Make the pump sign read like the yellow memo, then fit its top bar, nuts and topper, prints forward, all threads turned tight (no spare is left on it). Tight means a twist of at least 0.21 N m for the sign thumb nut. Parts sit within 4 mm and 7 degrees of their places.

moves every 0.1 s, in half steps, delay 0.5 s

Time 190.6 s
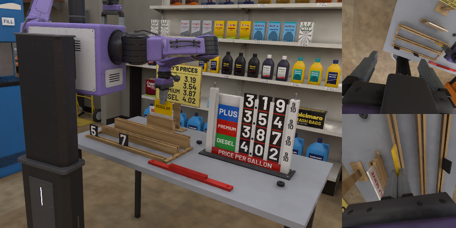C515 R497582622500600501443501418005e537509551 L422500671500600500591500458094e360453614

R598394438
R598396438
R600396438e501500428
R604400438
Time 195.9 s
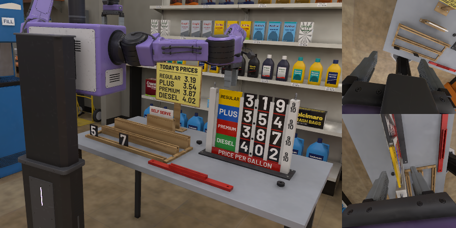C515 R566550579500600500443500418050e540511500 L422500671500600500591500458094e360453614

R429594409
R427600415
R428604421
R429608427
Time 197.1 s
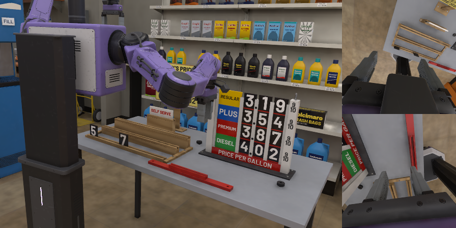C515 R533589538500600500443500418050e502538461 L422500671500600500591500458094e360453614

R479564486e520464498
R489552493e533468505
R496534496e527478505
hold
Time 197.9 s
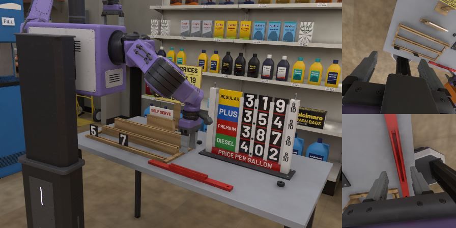C515 R522612531500600500443500418050e499527456 L422500671500600500591500458094e360453614

R502504500
R502522500e519494506
R502544500e538488514
R502568500e546498522
R504582500e543514526
R504584500
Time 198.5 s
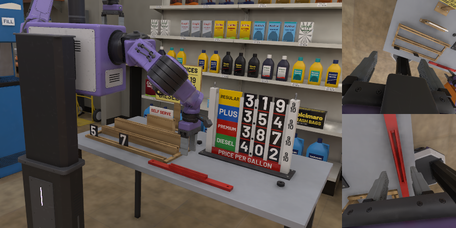C515 R522613531500600500443500418050e499527456 L422500671500600500591500458094e360453614

R502576498
R500560498
R500544498
hold
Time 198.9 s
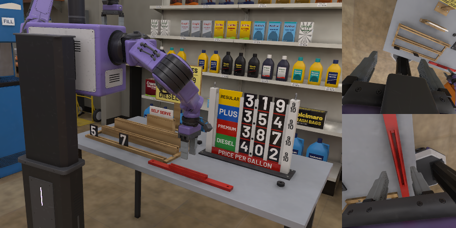C515 R523620531500600500443500418050e506526459 L422500671500600500591500458094e360453614

R500512500
hold
R500500500500500500462
R500500500
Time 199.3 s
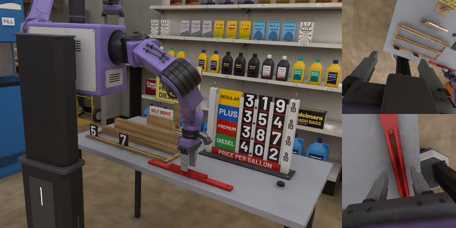C515 R523632530500600500443500418050e510530463 L422500671500600500591500458094e360453614

hold
hold
hold
hold
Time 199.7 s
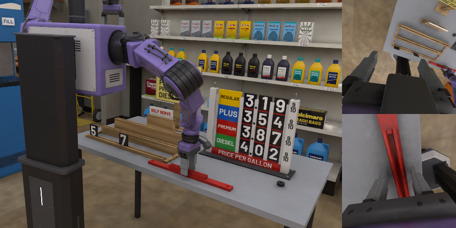C515 R523634530500600500443500418036e511530463 L422500671500600500591500458094e360453614

R500480500500500500490e489496491
R500456500e483486486
R500422502e471472475
R502396502e463464469
R513374505e463460471
R525362508e467460475
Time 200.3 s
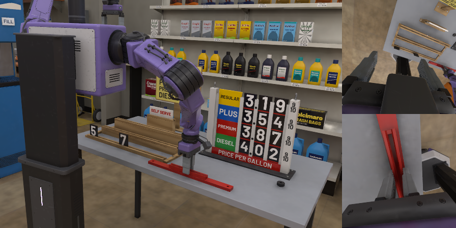C515 R523634530500600500443500418020e510530463 L422500671500600500591500458094e360453614

R539356512e481466486
R550356517
R558358520
R565360524
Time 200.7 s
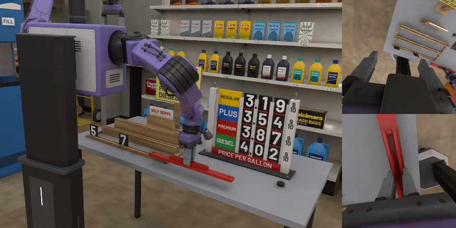C515 R524620531500600500443500418019e505526459 L422500671500600500591500458094e361453614

R569362527
R574364533
R578368539
R583372542
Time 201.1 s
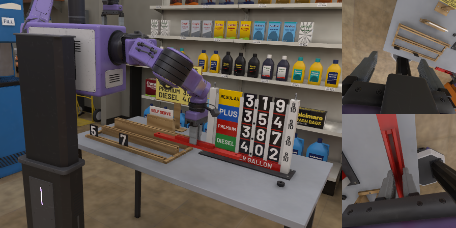C515 R531597533500600500443500418019e503520457 L422500671500600500591500458094e361454614

R585376546
R587378548
R589380552
R590384554
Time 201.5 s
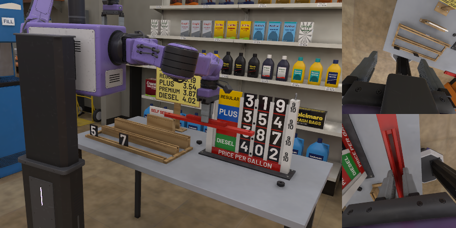C515 R542576537500600500443500418019e510516460 L422500671500600500591500458094e360454614

R592388555
R596394559
R601404562
R603418566
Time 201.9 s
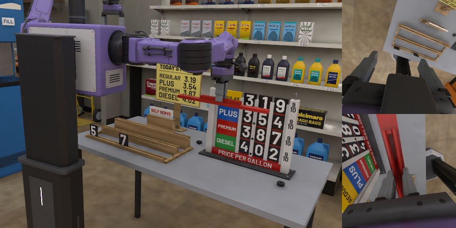C515 R555557544499600500443499418019e521512469 L422500671500600500591500458094e360453614

R601454570
R593490569
R576528559
R554548543
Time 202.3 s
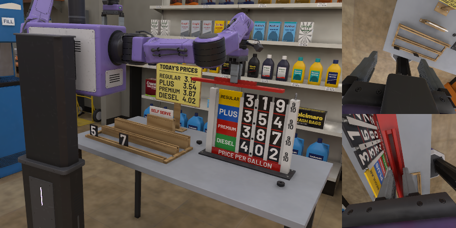C515 R572538555499600500443499418019e532510483 L422500671500600500591500458094e360453614

R532556523
R515552509
R504536502
R500520498
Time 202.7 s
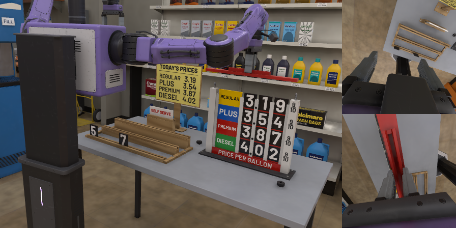C515 R587537565499600500443499418019e540511501 L422500671500600500591500458094e360453614

hold
hold
hold
hold
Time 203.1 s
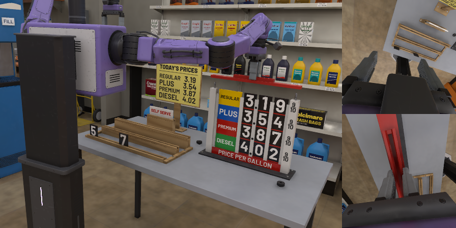C515 R589544568499600500443500418019e541512503 L422500671500600500591500458094e360454614

R500498500
hold
R500500500
R498504502
R498508502
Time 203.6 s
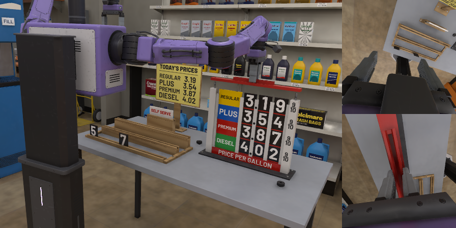C515 R589545567500600500443500418019e541512503 L422500671500600500591500458094e361454614

R498510502
R500510500
R500512500
R500510500
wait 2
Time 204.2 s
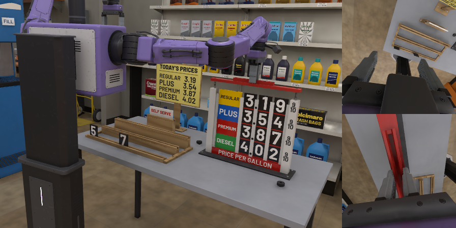C515 R589546568500600500443500418019e541512503 L422500671500600500591500458094e361454614

hold
hold
hold
hold
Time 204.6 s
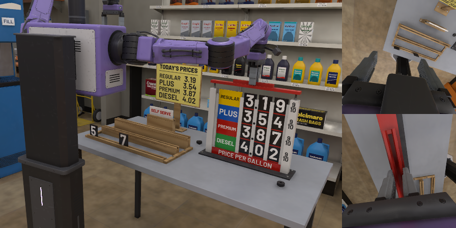C515 R590548568500600500443500418019e541513502 L422500671500600500591500458094e360454614

R498496498
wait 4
R498506500
R500514500
R500524500
R500526500
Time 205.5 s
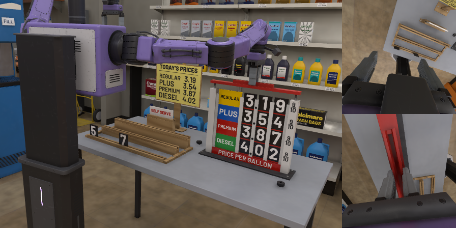C515 R589548568500600500443500418019e541513502 L422500671500600500591500458094e361454614

R498526500
R498520500
R498512500
hold
hold
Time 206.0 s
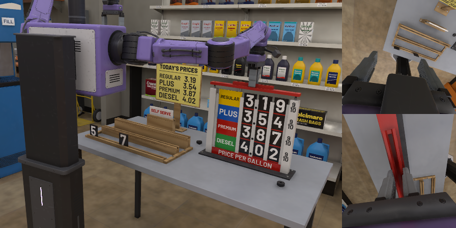C515 R590552568500600500443500418019e541513502 L422500671500600500591500458094e360454614

hold
R500500500500502500530
hold
hold
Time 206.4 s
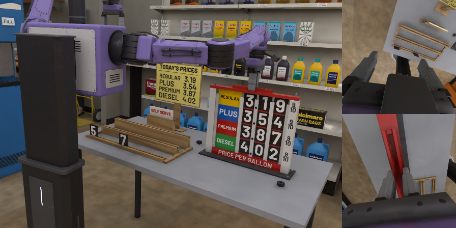C515 R589554568500600500443500418019e541513501 L422500671500600500591500458094e361454614

hold
R500498500
R500486500
R498472500
R498456500
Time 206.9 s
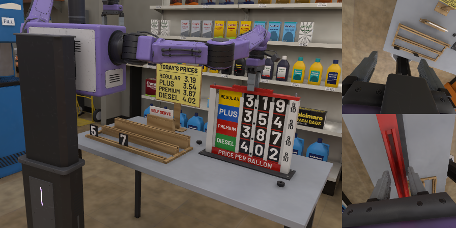C515 R589554568500600500442500418049e541513501 L422500671500600500591500458094e360453614

R498448500
R500448500
R500454500
R500468500
hold
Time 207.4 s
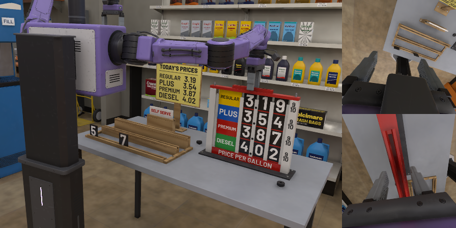C515 R589552568500600500442500418049e541513501 L422500671500600500591500458094e360454614

hold
hold
hold
B501500499
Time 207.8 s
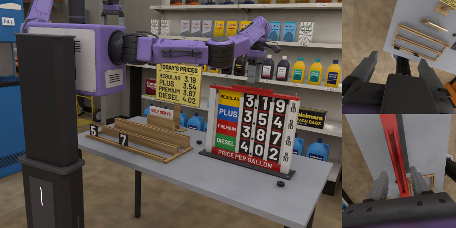C515 R589544568500600500442500419049e541512503 L422500671500600500591500458094e360454614

B508500490
B521500473
R504502500 L504502504 B535499454
R508508503500500500500 B545498442
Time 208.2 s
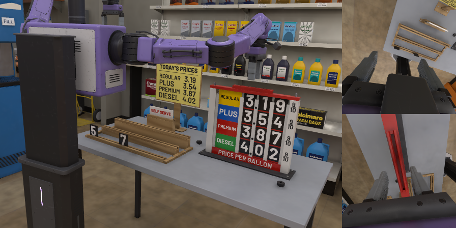C515 R589542568500600500442500418049e541512504 L422500671500600500591500458094e360454614

L515506509 B548497437
B546498441
B538498452
B526499469
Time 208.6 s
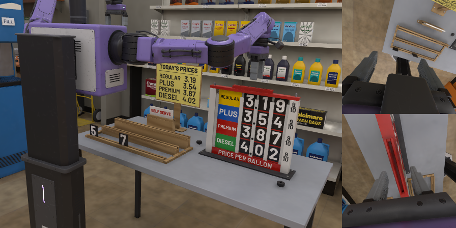C515 R593541561500600500437501423049e542512501 L433499675501600501588500452094e370453624

R492492497
R492492501 L486496497 B501500510
B499500529
R494496505 B501500546
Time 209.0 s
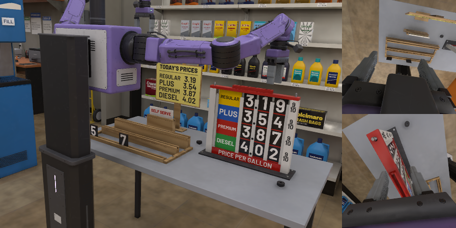C515 R608543545500600500424500435049e544512495 L472500687499600500578500437094e395454645

R501500510498498500500 L497502506 B502500559
B502500567
R501502506 B502500568
B502500563
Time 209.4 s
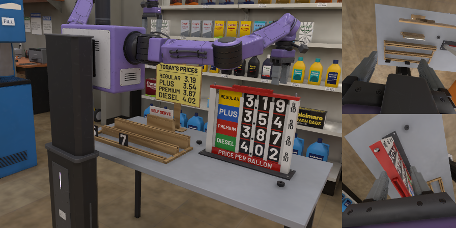C515 R608542549500600501425501434049e547512498 L468499687500600500579500439094e396453647

B502500552
B501500537
R504500496 L504500500 B501500518
hold
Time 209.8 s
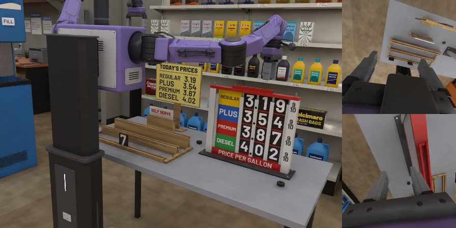C515 R607543586500600500439500421049e556512523 L444500696500600500589500454094e380453641

R505502493 L508500499
R502500496
hold
L496500500
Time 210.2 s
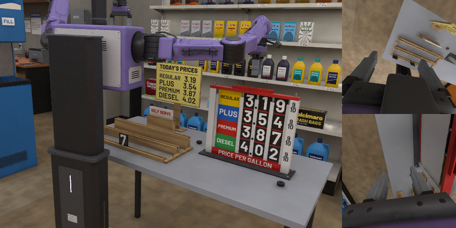C515 R602542607500600500449500414049e559512539 L427500697500600500594500465094e370453636

hold
hold
hold
hold
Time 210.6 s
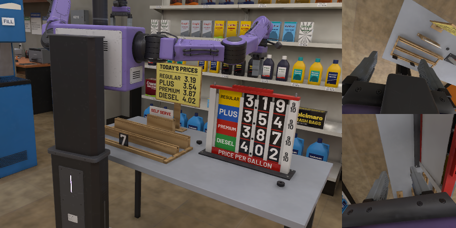C515 R603543605500600500448500414049e559512538 L429500697500600500593500465094e371454636

hold
hold
R500478500500498500505
R502456496500494500500
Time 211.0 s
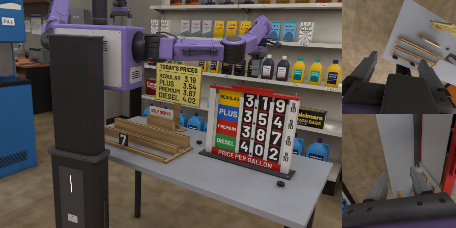C515 R603542606500600500448500414049e559512538 L429500697500600500593500465094e371453636

R507436469500490500500
R512428439500484500500
R518440400500482500500
R524458371500480500500
R524486355500480500500
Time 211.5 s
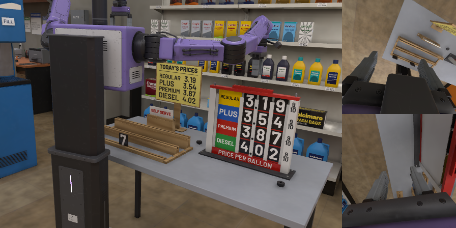C515 R603541606500600500449500414054e559512539 L428500697500600500594500465094e371453636

R521510349500480500500
R517532350500482500500
R512546352500484500500
R510556354498484500500
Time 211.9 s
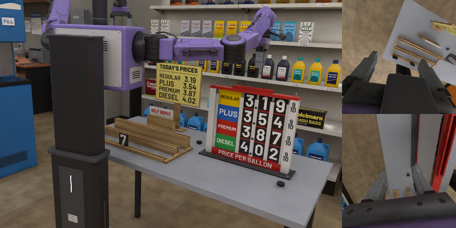C515 R605531596500600500456500410054e558510533 L428500697500600500594500465094e371454636

R508562357498486500500
R506566359498486500500
R506570359500486500500
R506572361500484500500
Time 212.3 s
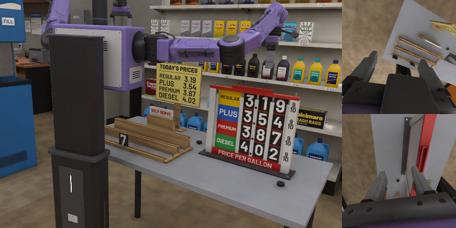C515 R608532572501600500465500406054e552512518 L429500697500600500593500465094e371454636

R507576363500484502500e449548455
R505584371500484500500e454544462
R507596383498484500500
R505614403498486500500
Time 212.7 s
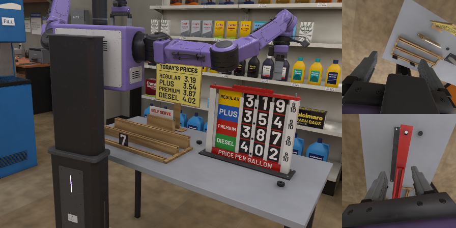C515 R610542550501600500473500404054e543519506 L428500697500600500594500465094e371454636

R505630425500488500500
R503644447500492500500e473580507
R501650466500494500500e475578512
R500654480500494498500e477574516
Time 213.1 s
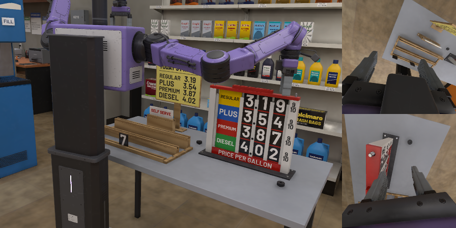C515 R611554529500600500481500402054e536526499 L428500697500600500594500465094e371453636

R499654490e482566520
R500654496500496498500e486560525
R500652500e491554529
R500644500e497546530
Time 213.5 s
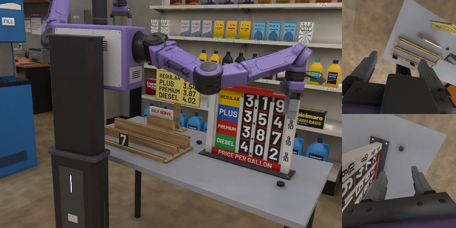C515 R612574517500600500487500401054e531538499 L428500697500600500594500465094e371453636

R500634500500498498500e501538528
R500616500e503532528
R500598500500498498500
R500578500
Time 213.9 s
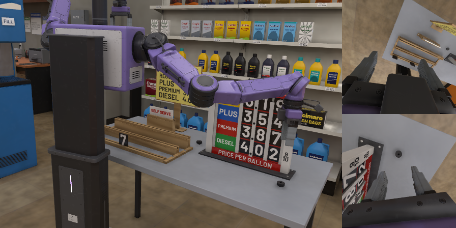C515 R612599515500600500490500401054e529548503 L428500697500600500594500465094e371453636

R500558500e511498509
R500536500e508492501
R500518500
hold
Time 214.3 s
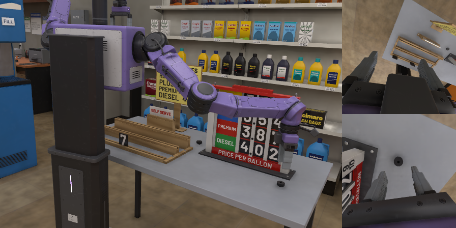C515 R612620515500600500491500400054e530553508 L429500697500600500594500465094e371453636

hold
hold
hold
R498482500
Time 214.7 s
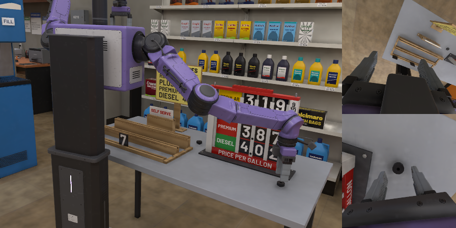C515 R612629515500600500491500400054e531553509 L429500697500600500594500465094e371453636

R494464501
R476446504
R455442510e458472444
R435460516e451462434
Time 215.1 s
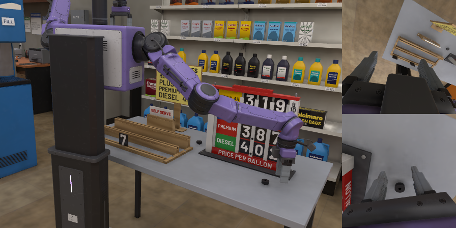C515 R612630515500600500491500400054e531553509 L428500697500600500594500465094e371453636

R426488519e454454436
R435520518e471458455
R453544513500500502500e490468475
R475550507e505480491
